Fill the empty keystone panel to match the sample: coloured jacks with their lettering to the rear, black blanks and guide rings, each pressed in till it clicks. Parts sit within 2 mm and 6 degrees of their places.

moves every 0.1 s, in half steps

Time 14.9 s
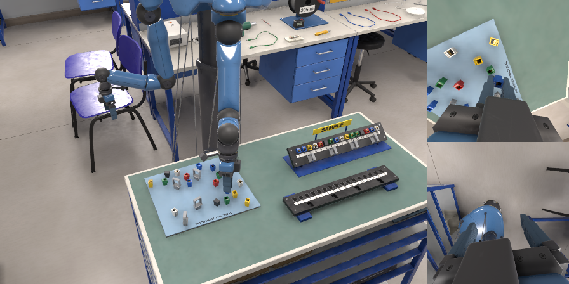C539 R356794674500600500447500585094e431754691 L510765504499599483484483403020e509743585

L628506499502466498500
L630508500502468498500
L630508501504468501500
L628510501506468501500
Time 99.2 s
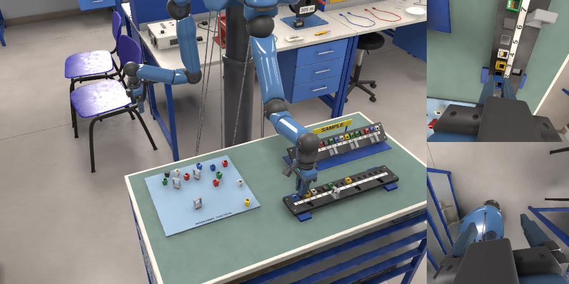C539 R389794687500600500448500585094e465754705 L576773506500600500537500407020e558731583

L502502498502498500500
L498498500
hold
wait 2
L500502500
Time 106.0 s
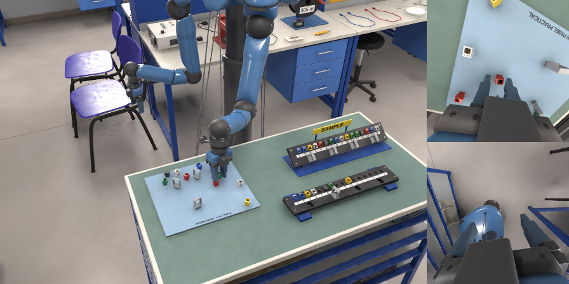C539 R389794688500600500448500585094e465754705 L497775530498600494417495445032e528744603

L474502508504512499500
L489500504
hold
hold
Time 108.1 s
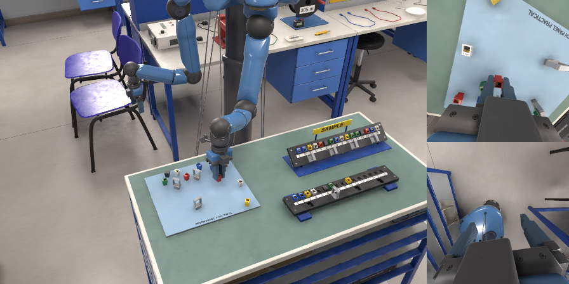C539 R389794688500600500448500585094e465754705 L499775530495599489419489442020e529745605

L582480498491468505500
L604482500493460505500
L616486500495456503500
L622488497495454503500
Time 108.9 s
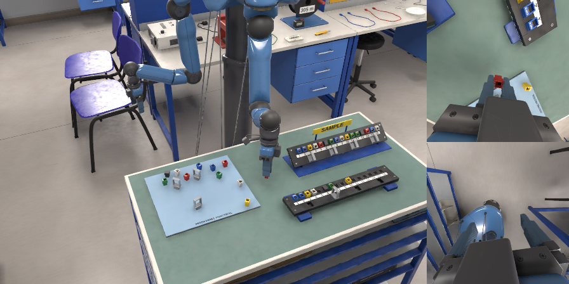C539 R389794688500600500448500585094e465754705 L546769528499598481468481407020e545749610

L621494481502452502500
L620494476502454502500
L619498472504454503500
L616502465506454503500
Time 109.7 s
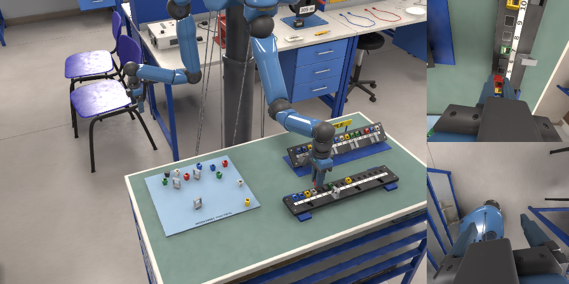C539 R389794687500600500448500585094e465754705 L594771515502600494534494406020e564736591

L522522488515488505500
L509514493510494504500
hold
hold
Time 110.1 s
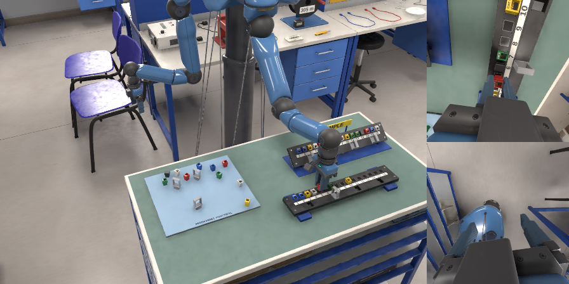C539 R389794687500600500448500585094e465754705 L596774514500600500538500407020e567731587

hold
hold
hold
L500502500
L498508500
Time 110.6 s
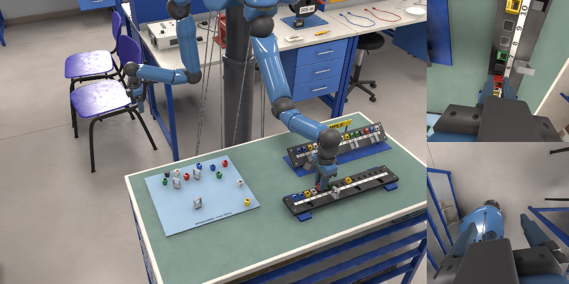C539 R389794687500600500448500585094e465754705 L596774514500600500538500407020e567732587

L498510500
L500510500
L500510500
L500512502
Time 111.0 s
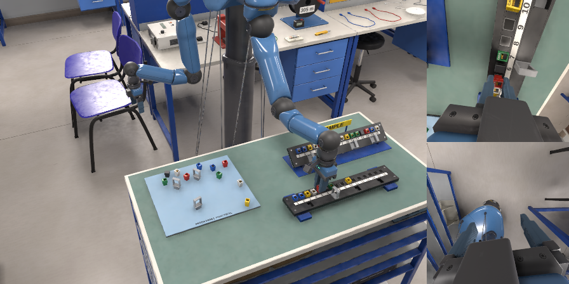C539 R389794688500600500448500585094e465754705 L596776514500600500538500407020e566732587

L500512502
L500510500
L500510500
L500510500
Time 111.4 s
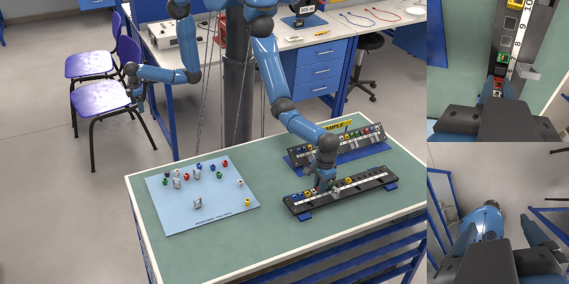C539 R389794688500600500448500585094e465754705 L595779514500600500537500407020e566732587

L500510500
L500512500
L500518500
L500522500
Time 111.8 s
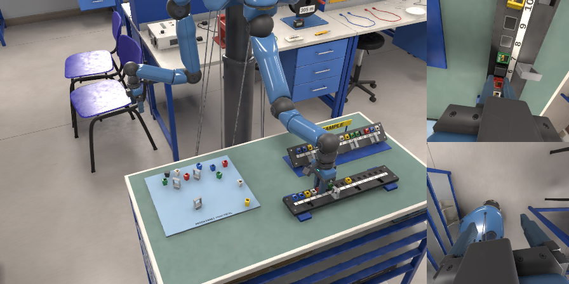C539 R389794688500600500448500585094e465754705 L596779514500600499538499407020e566732587

L500528500
L500502498
hold
hold
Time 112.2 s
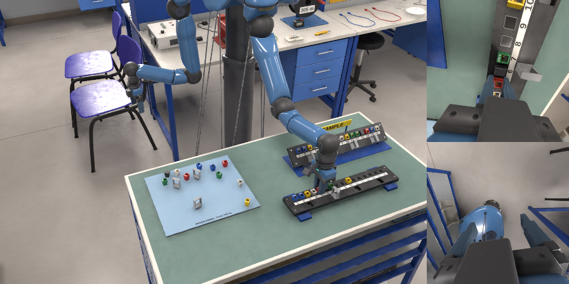C539 R389794688500600500448500585094e465754705 L595780514500600500538500407020e566732587

hold
hold
hold
L500498500
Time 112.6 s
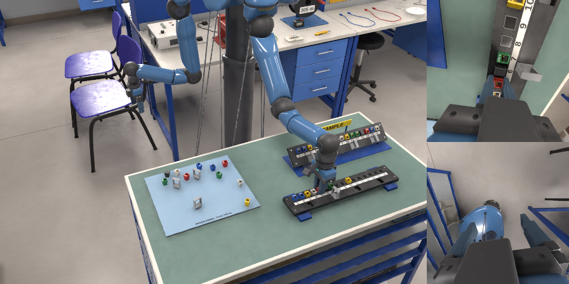C539 R389794688500600500448500585094e465754705 L595780514500600500538500407020e566732587

L500494500
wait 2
L500492500
hold
L500498500
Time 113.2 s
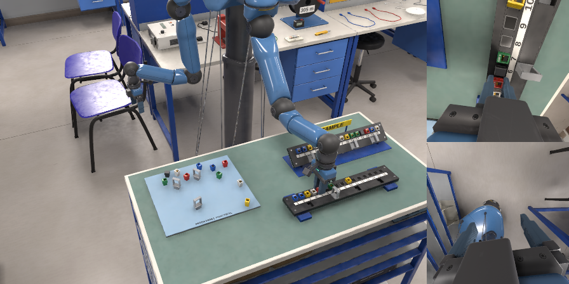C539 R389793687500600500448500585094e465754705 L595780514500600500538500407020e566733588

hold
hold
hold
L500500500
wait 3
L500500500500500500512
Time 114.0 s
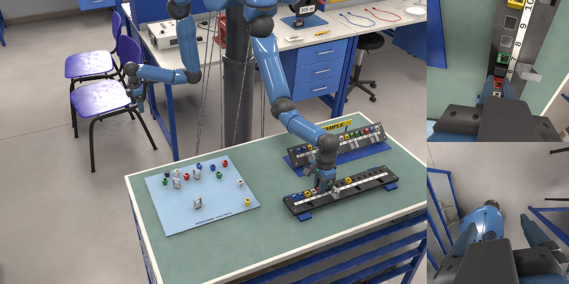C539 R389794688500600500448500585094e465754705 L595780514500600500538500407020e566732587

hold
hold
hold
hold
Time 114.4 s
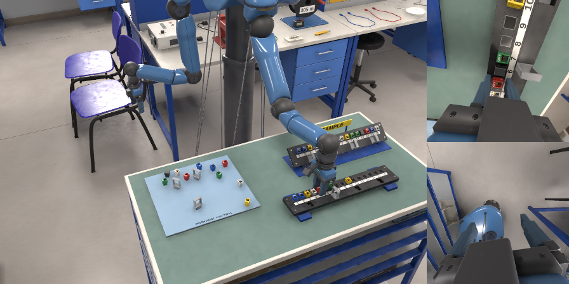C539 R389794687500600500448500585094e465754705 L595780514500600500538500407032e566732587

L500488500
L500468502
L493462503498500498500
L481470505496500497500
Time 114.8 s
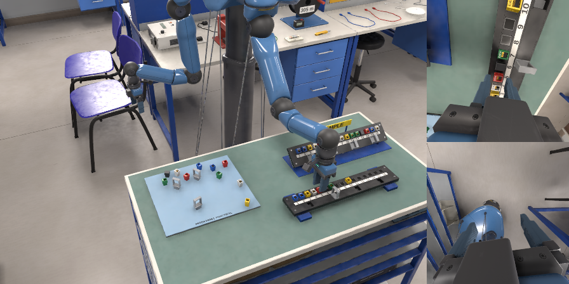C539 R389794687500600500448500585094e465754705 L595774514500600499538499407032e566732587

L456482509494498497500
L429490512492496499500
L406494516490496498500
L391498522492496501500
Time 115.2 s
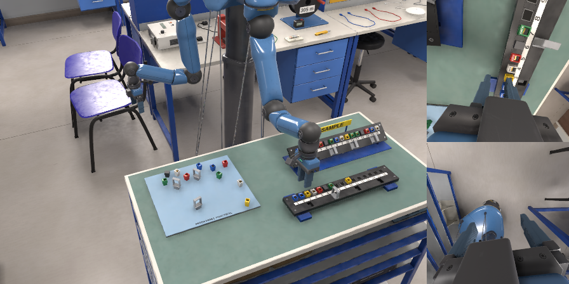C539 R389794687500600500448500585094e465754705 L578771517502600492540492409032e558739593

L382502524494494501500
L380504524495494503500
L380506524497494504500
L380508524499494504500
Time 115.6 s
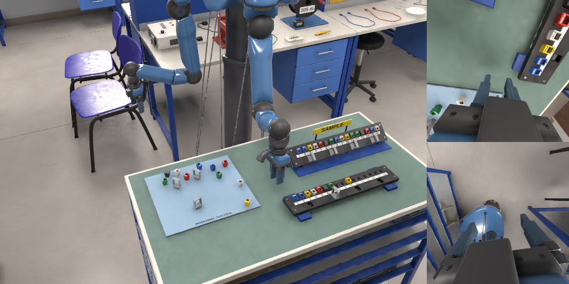C539 R389794688500600500448500585094e465754705 L551772523501599489544489411032e547745602

L380508524499494506500
L380508524499494506500
L393508522501496504500
L414506517501496504500
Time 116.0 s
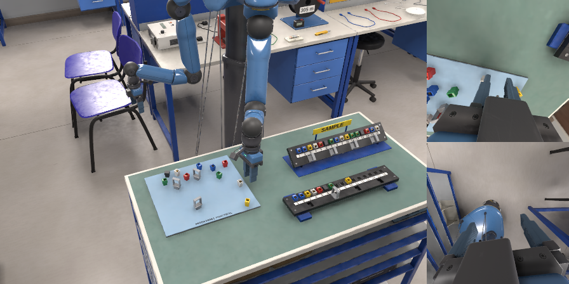C539 R389794688500600500448500585094e465754705 L529774527499599489548490413032e539747606

L439506514
L462504508502498502500
L481502503
L494500501
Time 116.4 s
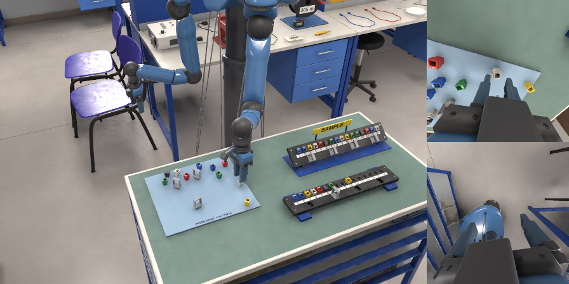C539 R389794688500600500448500585094e465754705 L519775529498599490549492413032e536747607

hold
hold
L502514502506500499500
L502528502513502498500
L502532502513502498500
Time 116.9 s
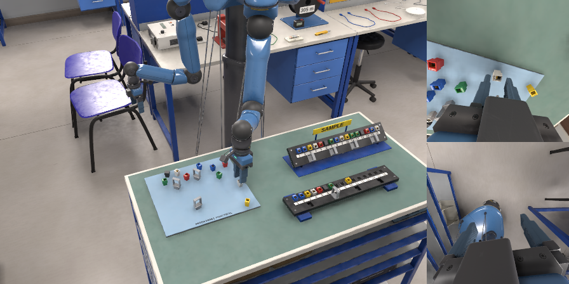C539 R389794688500600500448500585094e465754705 L519777529498600493549494413032e536747606

L502526502511500498500
L500518502509500497500
L500510502504500499468
hold
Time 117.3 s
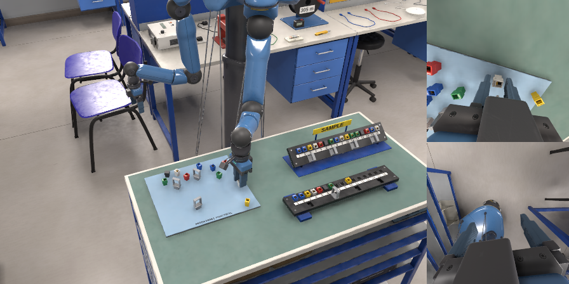C539 R389794687500600500448500585094e465754705 L519782530500600500549500413032e536746605

hold
L500500500
hold
hold
hold
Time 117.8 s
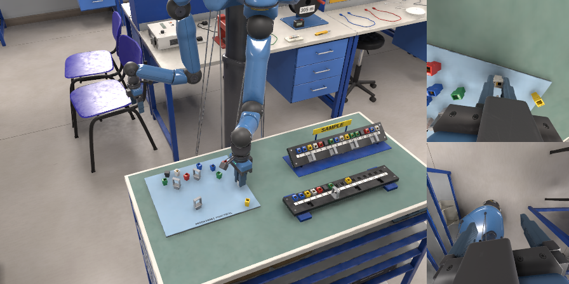C539 R389794688500600500448500585094e465754705 L520783530500600500549500413020e536746605

L500496500
L500494500
L500490498494500501500
L503488496489500502500
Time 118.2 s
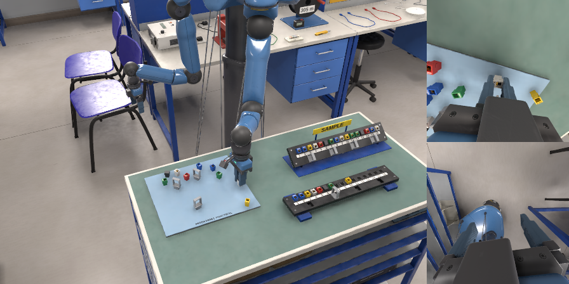C539 R389794687500600500448500585094e465754705 L520781529500600497549498413020e536746605

L513488498489500502500
L527486497491500503500
L554486495494502501500
L580486494494504499500
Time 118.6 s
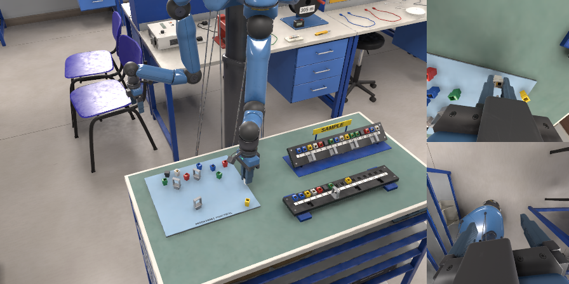C539 R389794688500600500448500585094e465754705 L528778529498600491548493412020e538747608

L601484493494504497500
L613484493497504495500
L619484494499504496500
L619484494499504496500
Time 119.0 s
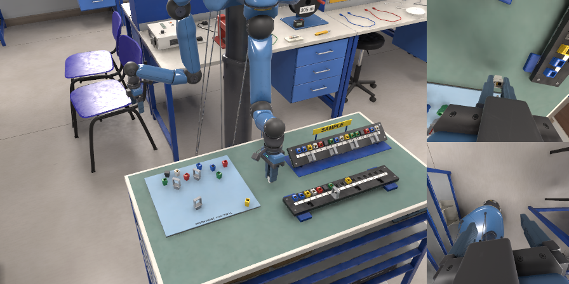C539 R389794688500600500448500585094e465754705 L553775527500599489545490411020e546747607

L619484494499504494500
L619486494499504494500
L619486494501502494500
L619486492503502496500
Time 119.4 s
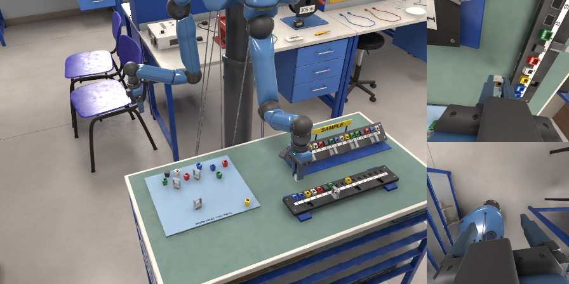C539 R389794688500600500448500585094e465754705 L579772526503599489542489410020e555745603

L619490494505504497500
L618494496505504497500
L616496496506504499500
L612500495508504501500
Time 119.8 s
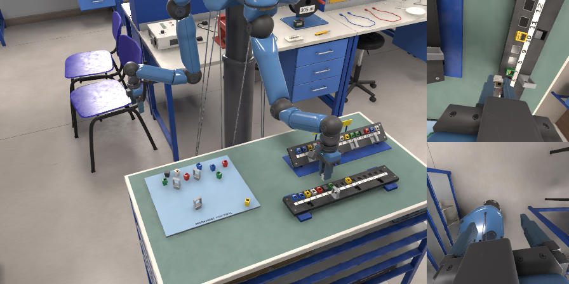C539 R389794688500600500448500585094e465754705 L605771525503600494539493408020e567739597

L596506496510504502500
L575510499508504503500
L549512498506502503500
L529512499506500503500
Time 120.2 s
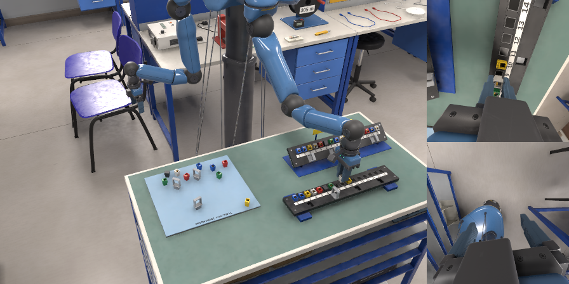C539 R389793687500600500448500585094e465754705 L620773524500600500537500407020e577731591

L512506500
hold
hold
hold
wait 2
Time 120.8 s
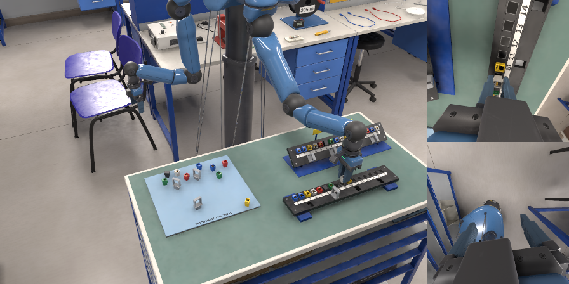C539 R389794688500600500448500585094e465754705 L621774524500600500537500407020e578729590

L498500500
hold
hold
L500500502
hold
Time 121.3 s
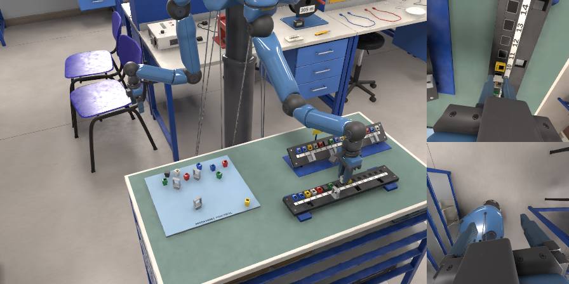C539 R389794688500600500448500585094e465754705 L620774524500600500537500407020e578730590

L500502500
L500506500
L500510500
L500512500
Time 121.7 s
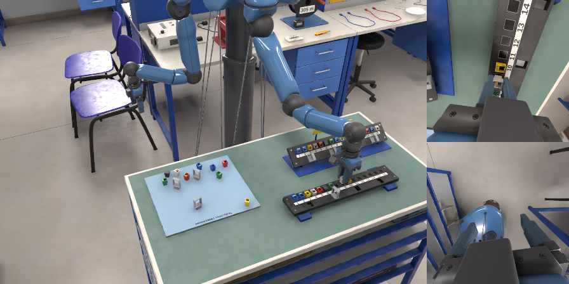C539 R389794688500600500448500585094e465754705 L620775524500600500537501407020e578730590

L502510500
L502510500
L500510502
L500512502
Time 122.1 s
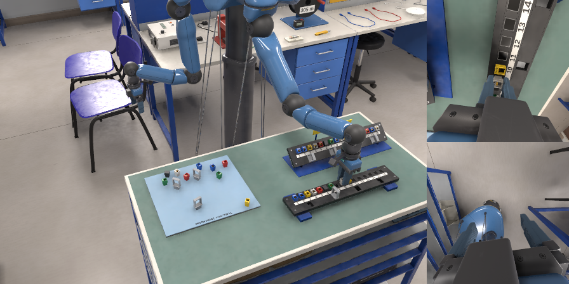C539 R389794688500600500448500585094e465754705 L621777524500600500537500407020e578730591

L500512502
L500510502
L500510502
L500514502
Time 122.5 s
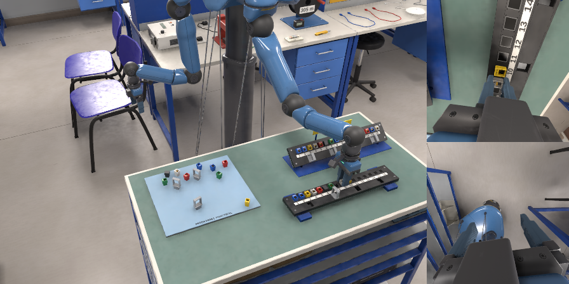C539 R389794688500600500448500585094e465754705 L621779524500600500537500407020e578730591

L500518502500500500500
L500524502
L500528502
L502502498500500500500
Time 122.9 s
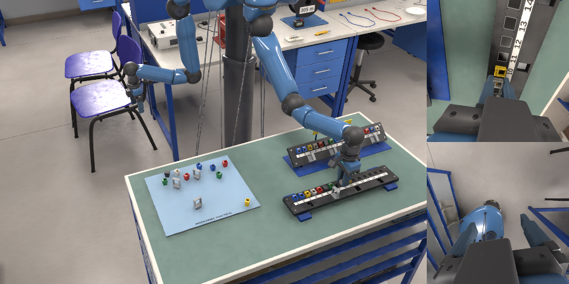C539 R389794688500600500448500585094e465754705 L621779524500600499537499407020e578730591

L500502500
L500502500500500500500
hold
hold
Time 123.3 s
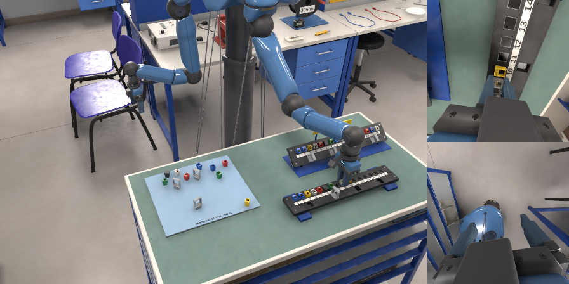C539 R389794688500600500448500585094e465754705 L621779524500600499537499407020e577731591

hold
L500498502
L500494502502500500500
hold
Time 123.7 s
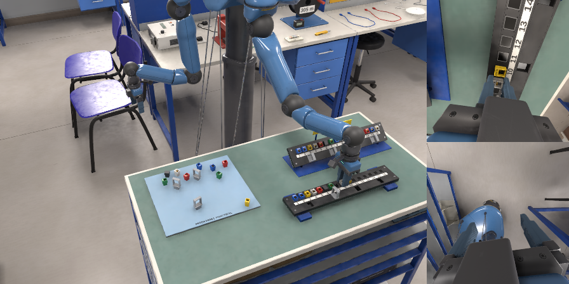C539 R389794687500600500448500585094e465754705 L621779524500600500537500407020e577731591

hold
hold
L500498502500500500500
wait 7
L500498500500500500512
hold
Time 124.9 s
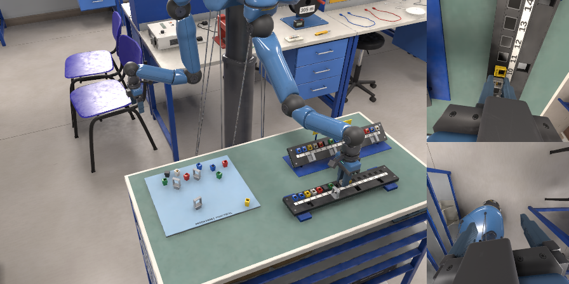C539 R389794687500600500448500585094e465754705 L621779524500600500537500407020e577731591

hold
hold
hold
hold
L500496502
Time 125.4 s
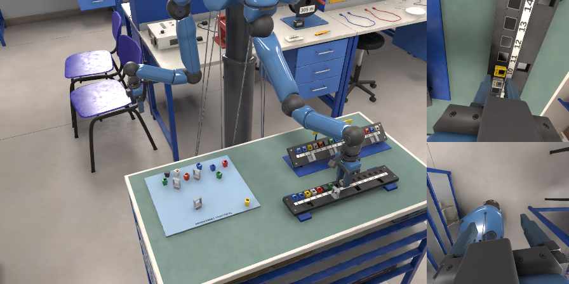C539 R389794688500600500448500585094e465754705 L621779524500600500537500407032e577730591

L500480502
L496466501
L486468500498504500500
L467476500496508497500
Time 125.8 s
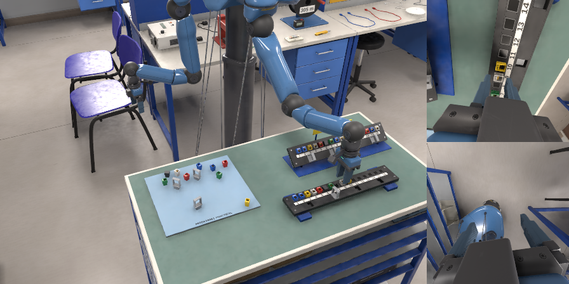C539 R389794688500600500448500585094e465754705 L619774524500600499536499407032e577731591

L439484502493516495500
L412490503491522494500
L392496503491528494500
L380498503490532496500
